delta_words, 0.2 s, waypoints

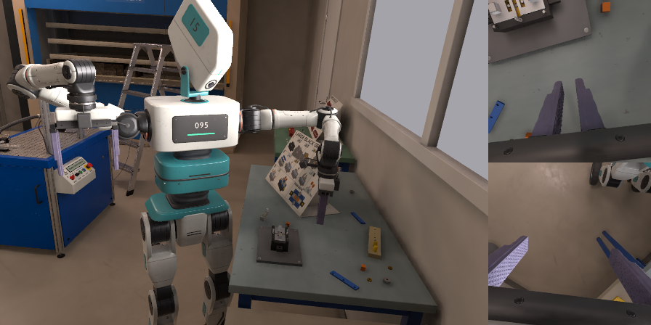R -410 354 887, 0 100 0, 90 0 43, 128. L 304 582 1080, -1 100 0, 20 0 98, 20. Base. Camera 678, 2 33 94, 100 -6 0

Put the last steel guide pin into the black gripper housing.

R right 0 tipaway 0 L right 61 near 2 cw 3 tipright 1 B500500500
